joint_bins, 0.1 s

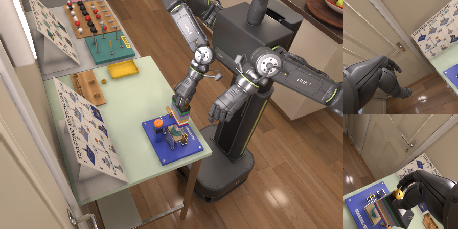R joints 129 6 -114 117 78 -61 104, 420 72 247, -1 -1 -100, 98 20 -1, 29, tips 11 18 105, 20 59 105, 6 59 105, -9 35 48, -18 34 44. L joints 142 66 -110 112 95 -81 43, 471 280 420, 0 0 -100, -100 4 0, 33, tips 13 -8 105, 12 -70 105, 5 -37 62, -9 -34 56, -18 -33 50. Torso joints 740. Base. Camera 926 606 1046, -41 -50 -76, -81 58 6

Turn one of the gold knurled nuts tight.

123 138 128 126 139 148 77 96 128 129 129 128 128 128 128 128 128 129 127 129 129 127 128 128 128 128 128 128 128 128 103 128 128 128 128 128 128 128 128 128 128 128 128 128 128 128 128 128 128 128
